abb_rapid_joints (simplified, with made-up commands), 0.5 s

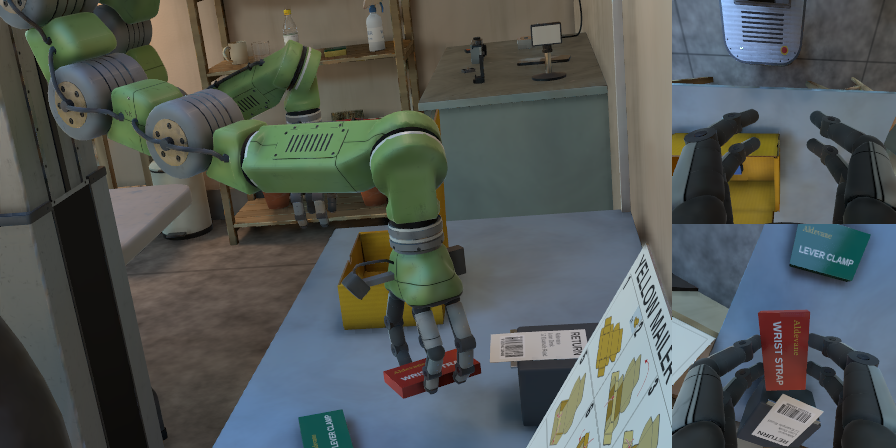R joints 23 22 40 31 37 -113 -110, 575 -413 90, 1 0 -100, -56 83 -1, 45, tips 18 -30 146, 18 32 146, -18 32 146, -18 -30 146. L joints -15 -47 58 99 56 -143 -16, 316 133 113, 0 0 -100, -3 100 0, 57, tips 18 36 146, 18 -36 146, -18 -36 146, -18 36 146. Torso joints 758. Base. Camera 738 -1394 594, -24 92 -30, 97 20 -13
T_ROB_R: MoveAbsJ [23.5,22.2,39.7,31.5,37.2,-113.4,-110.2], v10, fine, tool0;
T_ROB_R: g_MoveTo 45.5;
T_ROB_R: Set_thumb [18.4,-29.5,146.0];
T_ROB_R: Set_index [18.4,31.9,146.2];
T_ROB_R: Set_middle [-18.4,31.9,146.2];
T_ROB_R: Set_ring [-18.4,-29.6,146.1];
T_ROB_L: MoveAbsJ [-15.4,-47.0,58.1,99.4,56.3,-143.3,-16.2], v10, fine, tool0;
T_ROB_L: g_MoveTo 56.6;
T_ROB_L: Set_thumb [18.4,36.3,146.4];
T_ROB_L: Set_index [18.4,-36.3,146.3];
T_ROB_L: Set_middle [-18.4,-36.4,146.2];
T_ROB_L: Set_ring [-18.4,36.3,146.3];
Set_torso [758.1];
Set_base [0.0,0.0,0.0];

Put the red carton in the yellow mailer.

T_ROB_R: MoveAbsJ [16.6,-5.4,65.3,41.4,44.7,-125.9,-84.3], v300, fine, tool0;
T_ROB_R: g_MoveTo 30.6;
T_ROB_R: Set_thumb [18.4,-13.8,141.4];
T_ROB_R: Set_index [18.4,8.2,139.6];
T_ROB_R: Set_middle [-18.4,8.8,139.7];
T_ROB_R: Set_ring [-18.4,-6.9,139.6];
T_ROB_L: MoveAbsJ [-15.4,-46.9,58.1,99.3,56.3,-143.2,-16.3], v10, fine, tool0;
T_ROB_L: g_MoveTo 57.0;
T_ROB_L: Set_index [18.4,-36.6,146.3];
T_ROB_L: Set_ring [-18.4,36.6,146.4];
Set_base [-0.2,-0.1,0.0];
